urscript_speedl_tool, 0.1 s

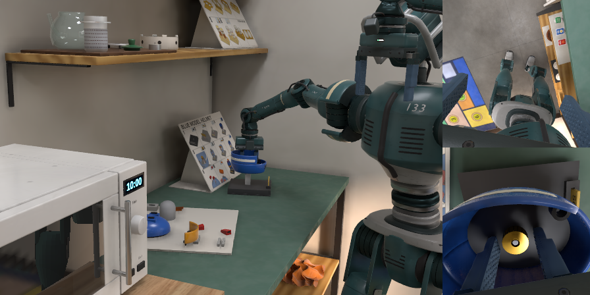R 122 520 2059, 0 100 -1, 100 0 2, 40. L 342 111 1099, 0 100 0, -60 0 80, 110. Base. Camera 619, 0 21 98, 100 -2 0

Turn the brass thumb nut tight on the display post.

speedl(in_tool([0.000, 0.000, 0.000, 0.03, -0.01, -2.07]), a=5) # right
rq_move(160) # right
speedl(in_tool([0.000, 0.000, 0.000, 0.00, 0.00, 0.00]), a=5) # left
rq_move(0) # left
set_base([0.000, 0.000, 0.00])
